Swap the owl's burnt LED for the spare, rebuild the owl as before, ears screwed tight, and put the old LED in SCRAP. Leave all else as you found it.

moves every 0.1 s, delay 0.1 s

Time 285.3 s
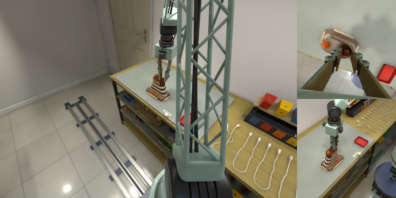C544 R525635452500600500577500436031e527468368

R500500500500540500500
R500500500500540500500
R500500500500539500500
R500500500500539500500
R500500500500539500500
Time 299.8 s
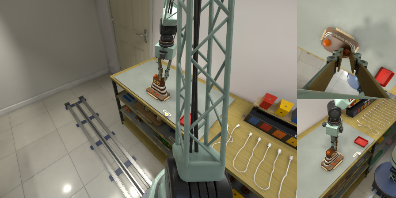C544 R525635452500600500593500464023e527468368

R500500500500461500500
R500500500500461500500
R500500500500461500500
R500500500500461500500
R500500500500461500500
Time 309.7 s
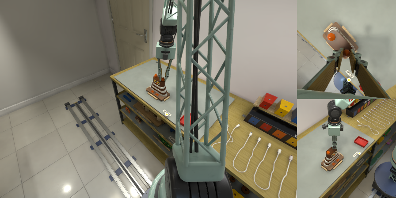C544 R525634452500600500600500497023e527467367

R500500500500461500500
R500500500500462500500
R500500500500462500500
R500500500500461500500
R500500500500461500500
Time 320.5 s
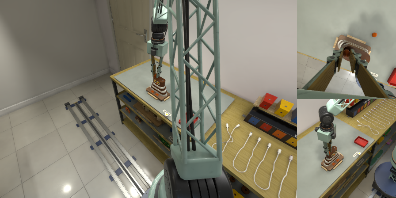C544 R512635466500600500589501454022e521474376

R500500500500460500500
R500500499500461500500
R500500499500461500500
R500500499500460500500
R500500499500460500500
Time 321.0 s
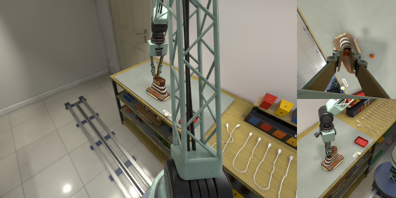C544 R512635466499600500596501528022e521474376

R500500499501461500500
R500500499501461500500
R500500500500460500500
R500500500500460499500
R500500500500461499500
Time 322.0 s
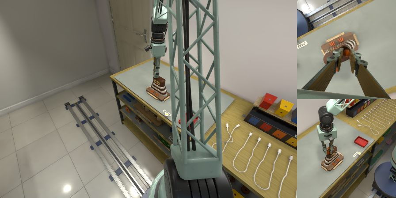C544 R512635466500600500474500597022e521474376

R500500500500461500500
R500500500501460500500
R500500500501460500500
R500500500500461500500
R500500500500460500500
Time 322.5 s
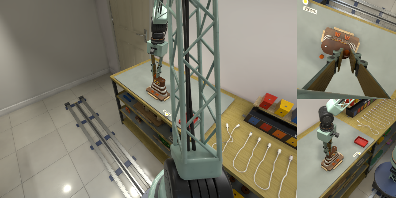C544 R512635466500600500414500552022e520474376

R500500500500469500510
R500500500500486500508
hold
hold
hold
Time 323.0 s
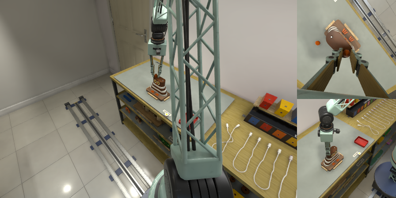C544 R512635466500600500401500511030e521474376

hold
R500500500500509500500
R500500500500525500500
R500500500500537500500
R500500500500540500500
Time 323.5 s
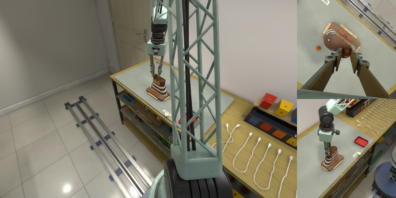C544 R512635466500600500407500536030e521474376

R500500500500539500500
R500500500500539500500
R500500500500539500500
R500500500500539500500
R500500500500539500500
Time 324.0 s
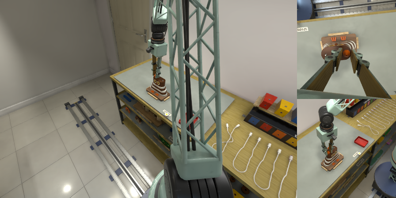C544 R512635466500600500457500590030e521474376

R500500500500539500500
R500500500500539500500
R500500500500540500500
R500500500500539501500
R500500500500539501500
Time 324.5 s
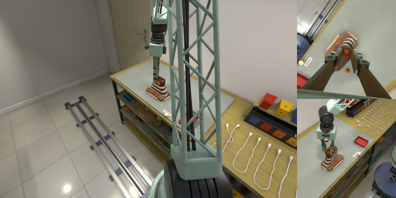C544 R512635466500600500532500595030e521474376

R500500500499539500500
R500500500499539500500
R500500500500539500500
R500500499500539500500
R500500500500539500500
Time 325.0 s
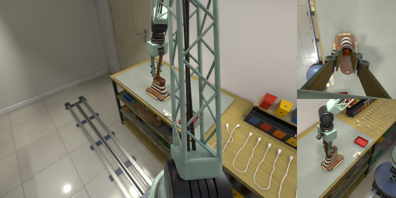C544 R512635466499600500588500547030e521474376

R500500500500539500500
R500500500500539500500
R500500500499540500500
R500500500499539500500
R500500500500539500500
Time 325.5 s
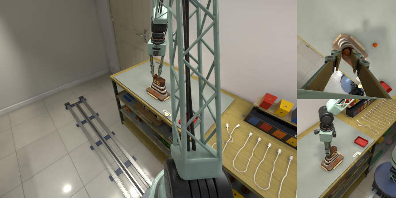C544 R512635466500600500596500473030e521474376

R500500500500539500500
R500500500500539500500
R500500500500539500500
R500500500500539500500
R500500500500539500500
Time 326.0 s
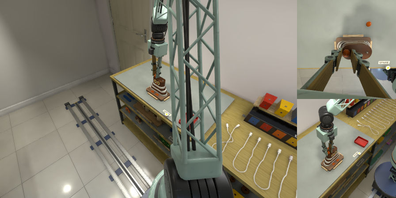C544 R512635466500600500551500414030e521474376

R499500500500539500500
R500500500500539500500
R500500500500539500500
R500500500500539500500
R500500500500539500500
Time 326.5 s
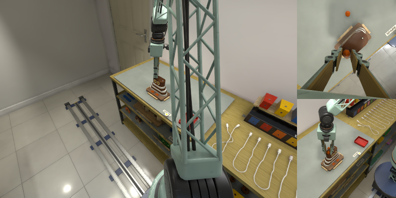C544 R512635466500600500478500402030e520474376

R500500500500539500500
R500500500500539501500
R500500500500535501500
R500500500500521500500
hold
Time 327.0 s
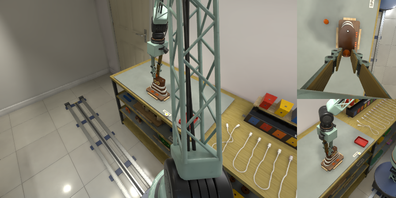C544 R512635466499600500419500441030e521474376

R500500500
R501500500500499500487
R500500500
hold
hold
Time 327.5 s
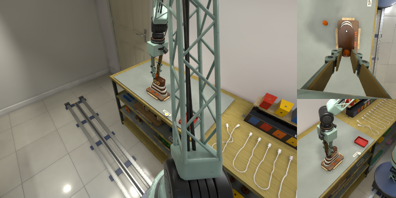C544 R512635466500600500419500441025e521474376

hold
hold
R500500500500500500493
R500500500500500500504
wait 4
R500500500500484500500
R500500500500467500500
R500500500500461500500
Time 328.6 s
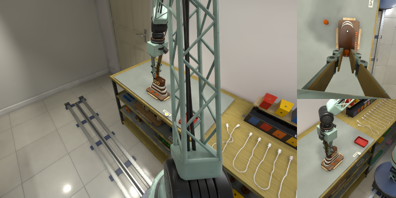C544 R512635466500600500426500433023e521474376

R500500500500461500500
R500500500500461500500
R500500500500461500500
R500500500500461500500
R500500500500461500500
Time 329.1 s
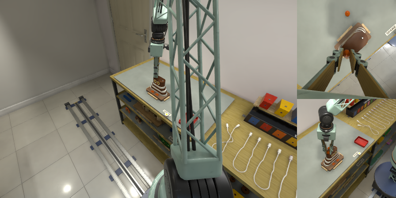C544 R512635466500600500492500400023e521474376

R500500500500461500500
R500500499500461500500
R500500499501461500500
R500500499501461500500
R500500500500461500500
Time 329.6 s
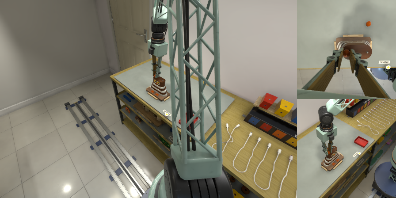C544 R512635466500600500563500422023e521474376

R500500500499461500500
R500500499500461500500
R500500499501462500500
R500500499500462500500
R500500500500461500500
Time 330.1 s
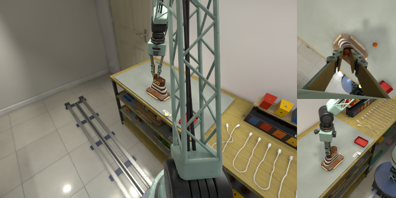C544 R512635466499600501599501486023e521474376

R500500499500461500500
R500500499500461500500
R500500499500461500500
R500500499500461500500
R500500499500461500500
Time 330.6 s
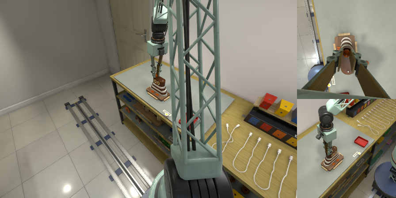C544 R512635466499600500582501557023e521474376

R500500499500461500500
R500500499501461500500
R500500499501461500500
R500500500500461500500
R500500500500461499500
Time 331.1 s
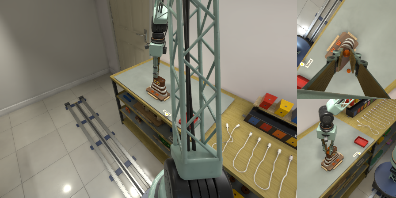C544 R512635466499600500520500598023e521474376

R500500500500461499500
R500500500500461500500
R500500500500462501500
R500500500500461500500
R500500500501461500500
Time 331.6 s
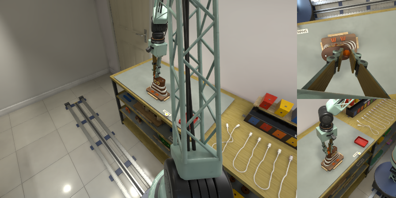C544 R512635466499600499448500585023e521474376

R500500500501461500500
R500500500500461500500
R500500500500462500510
R500500500500472500508
R500500500500487500500
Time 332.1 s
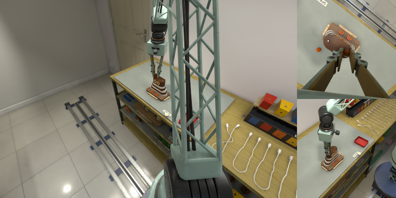C544 R512635466500600500402500521026e521474376

hold
hold
R500500500500511500500
R500500500500528500500
R500500500500537500500
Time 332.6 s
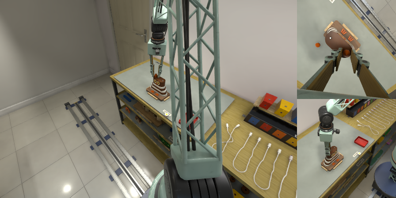C544 R512635466500600500402500521031e521474376

R500500500500539500500
R500500500500539500500
R500500500500540500500
R500500500500540500500
R500500500500539500500
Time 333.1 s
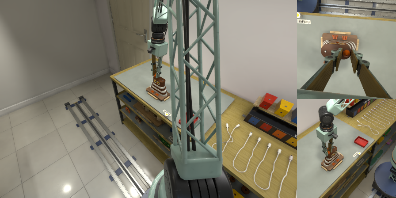C544 R512635466499600500443500582031e521474376

R500500500500539500500
R500500500499539500500
R500500500499539500500
R500500500500539500500
R500500499500539500500
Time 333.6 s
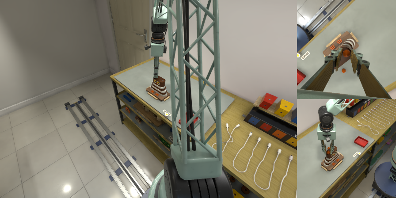C544 R512635466500600500523500597031e521474376

R500500500500539500500
R500500500500539500500
R500500500500539500500
R500500500500539500500
R500500500499539500500
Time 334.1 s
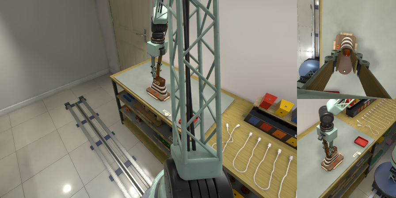C544 R512635466500600500579500561031e521474376

R500500500499539500500
R500500500500539500500
R500500500500539500500
R500500500500539500500
R500501500500539500500
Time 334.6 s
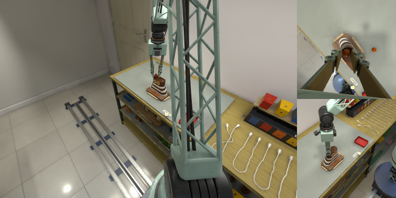C544 R512635466500600500598500482031e521474376

R500500500500539500500
R500499500500539500500
R500500500500539500500
R499500500500540500500
R500500500500540500500
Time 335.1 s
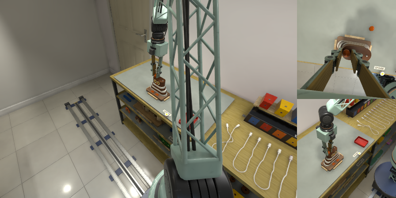C544 R512635466500600500559500419031e521474376

R500500500500539500500
R500500500500539500500
R500500500500539500500
R500500500500539501500
R500500500500539501500
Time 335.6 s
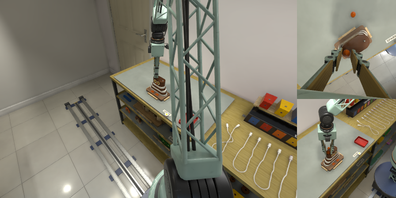C544 R512635466500600500487500401031e521474376

R500500500500539500500
R500500500499539500500
R500500500499539500500
R500501500500534500500
R500500500500519500500
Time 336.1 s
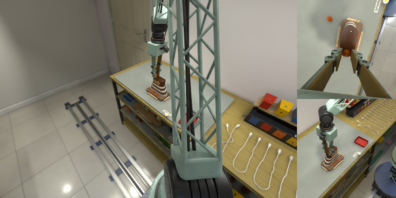C544 R512635466499600500423499436031e521474376

hold
R500500500
R500500500500499500487
R500500500
hold
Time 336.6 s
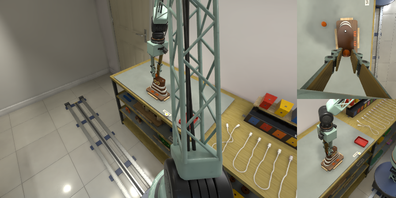C544 R512635466499600500417499445031e521474376

hold
hold
hold
R500500500500500500493
R500500500500500500504
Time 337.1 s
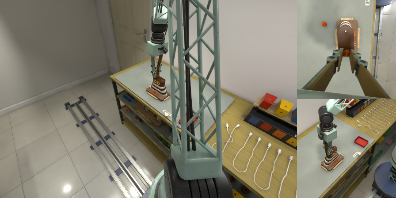C544 R512635466499600500417499445023e521474376

hold
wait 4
R500500500500483500500
R500500500500467500500
R500500500500462500500
R500500500500461500500
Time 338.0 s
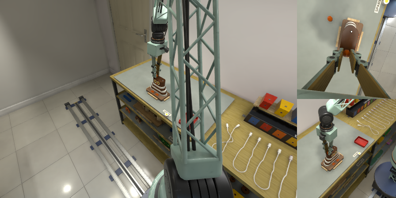C544 R512635466500600500445499416023e521474376

R500500500501461500500
R500500500501461500500
R500500500500461500500
R500500500500461500500
R500500500500461500500
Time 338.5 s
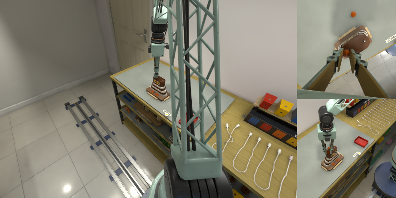C544 R512635466499600500518500402023e521474376

R500500500500462500500
R500500500500461500500
R500500500500461500500
R500500499501461500500
R500500499501461500500
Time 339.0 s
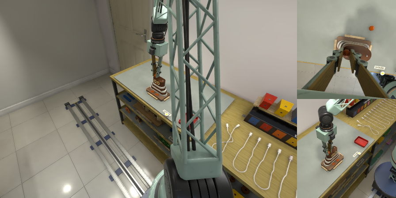C544 R512635466500600500575500434023e521474376

R500500500500461500500
R500500500499462500500
R500500500500461500500
R500500499501461500500
R500500499501461500500
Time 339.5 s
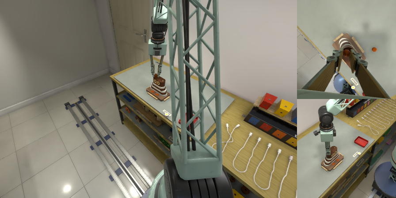C544 R512635466499600500600501504023e521474376

R500500500500461500500
R500500500499461500500
R500500500500461499500
R500500499501461500500
R500500499500462500500
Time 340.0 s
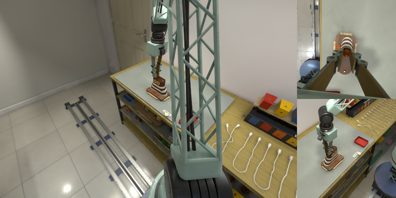C544 R512635466500600500570500572023e521474376

R500500500500461500500
R500500500500461500500
R500500500500461500500
R500500500500461500500
R500500500501461500500
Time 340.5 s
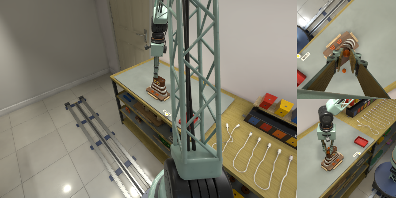C544 R512635466499600500494500600023e521474376

R500500500501461500500
R500500500500462500500
R500500500500462500500
R500500500501461500500
R500500500501461500500
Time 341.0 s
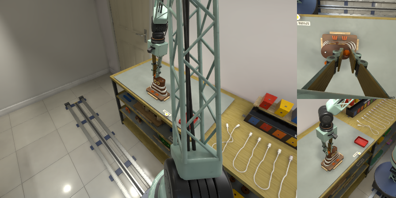C544 R512635466499600500428500569023e521474376

R500500500500461500500
R500500500500461500510
R500500500500471500508
R500500500500488500500
hold
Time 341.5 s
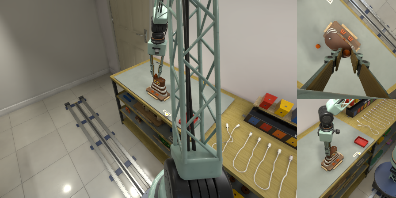C544 R512635466500600500402500519031e521474376

hold
R500500500500511500500
R500500500500527500500
R500500500500537500500
R500500500500540500500
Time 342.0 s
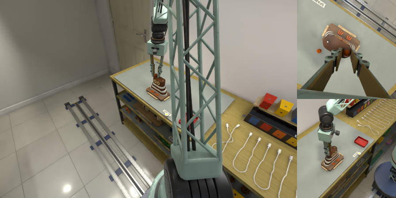C544 R512635466499600500411500545031e521474376

R500500500500540500500
R500500500500539500500
R500500500500539500500
R500500500500539500500
R500500500499539500500
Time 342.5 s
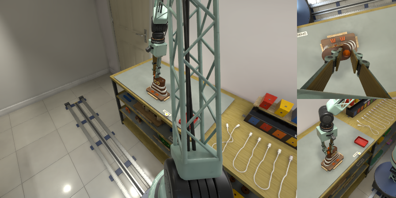C544 R512635466499600500467500594031e521474376

R500500500499539500500
R500500500500539500500
R500499499500539500500
R500500500500539500500
R500500500500539500500
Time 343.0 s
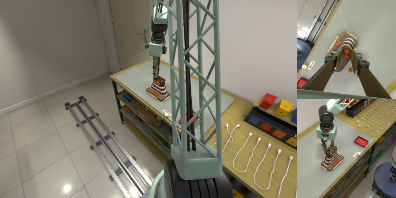C544 R512634466499600500541500591031e521474376

R500500500500540500500
R500500500500539500500
R500500500499539500500
R500500500499539500500
R500500500500539500500
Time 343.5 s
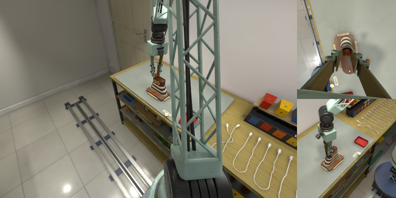C544 R512634466500600500593500537031e521474376

R500500500500539500500
R500500500500539500500
R500501500500539500500
R499500500500539500500
R500500500500539500500
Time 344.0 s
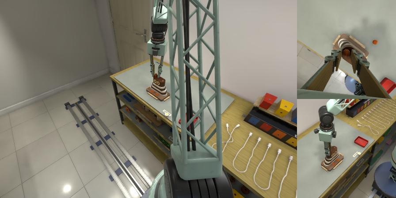C544 R512635466500600500590500456031e521474376

R500500500500539500500
R500500500500539500500
R500500500500539500500
R500500500500539500500
R500500500500539501500
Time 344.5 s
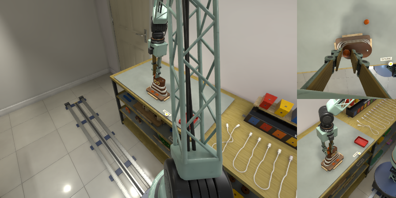C544 R512635466500600500542500409031e520474376

R500500500500539501500
R500500500500539500500
R500500500499539500500
R500500500499539500500
R500500500500539500500
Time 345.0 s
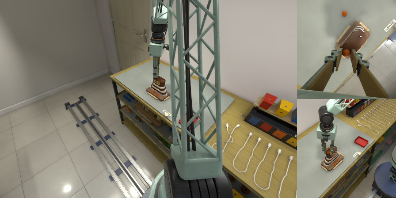C544 R512635466499600500468500405031e521474376

R499500500500539500500
R500500500500539500500
R500500500500534500500
R500499500500519500500
hold
